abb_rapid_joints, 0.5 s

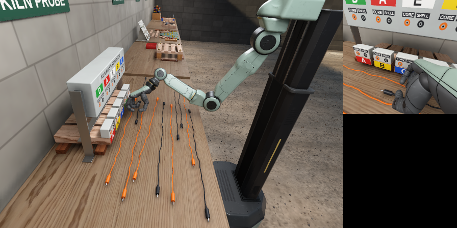R joints 11 22 96 30 -82 5, 700 29 46, 0 48 -88, 100 -1 0, 9, tips 22 36 129, 23 77 131, 8 52 90, -13 48 79. Torso joints 610. Base. Camera 535 939 622, -3 -85 -53, -100 0 6
MoveAbsJ [11.1,21.9,96.1,29.7,-82.5,4.7], vmax, fine, tool0;
g_MoveTo 9.2;
Set_thumb [22.3,36.3,128.7];
Set_index [23.4,76.8,130.6];
Set_middle [8.0,52.5,89.8];
Set_ring [-13.1,48.1,79.2];
Set_torso [610.3];
Set_base [0.0,0.0,0.0];

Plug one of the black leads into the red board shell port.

MoveAbsJ [9.4,20.9,94.1,30.0,-80.0,3.1], vmax, fine, tool0;
g_MoveTo 9.3;
Set_thumb [22.4,36.3,129.1];
Set_index [23.1,77.0,130.7];
Set_middle [8.0,52.5,89.9];
Set_ring [-13.1,48.1,79.3];
